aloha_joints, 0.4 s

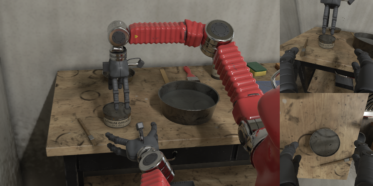R joints 4 119 5 86 -61 90 84, 445 -585 111, 0 0 -100, -8 100 0, 126, tips 18 -74 147, 18 74 147, -18 74 147, -18 -74 147. L joints 99 -6 -92 96 -152 24 -23, 418 -375 85, 16 -96 -23, -98 -18 8, 126, tips 18 74 147, 18 -74 147, -18 -74 147, -18 74 147. Torso joints 279. Camera 531 543 758, -13 -86 -49, -99 13 2
[1.720, -0.098, -1.608, 1.674, -2.647, 0.413, -0.404, 1.00, 0.018, 0.074, 0.147, 0.018, -0.074, 0.147, -0.018, -0.074, 0.147, -0.018, 0.074, 0.147, 0.068, 2.078, 0.088, 1.496, -1.067, 1.566, 1.467, 1.00, 0.018, -0.074, 0.147, 0.018, 0.074, 0.147, -0.018, 0.074, 0.147, -0.018, -0.074, 0.147, 0.279]

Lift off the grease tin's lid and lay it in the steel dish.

[1.564, -0.157, -1.576, 1.544, -2.690, 0.266, -0.627, 1.00, 0.018, 0.074, 0.147, 0.018, -0.074, 0.147, -0.018, -0.074, 0.147, -0.018, 0.074, 0.147, 0.016, 2.077, 0.104, 1.455, -1.065, 1.552, 1.433, 1.00, 0.018, -0.074, 0.147, 0.018, 0.074, 0.147, -0.018, 0.074, 0.147, -0.018, -0.074, 0.147, 0.279]
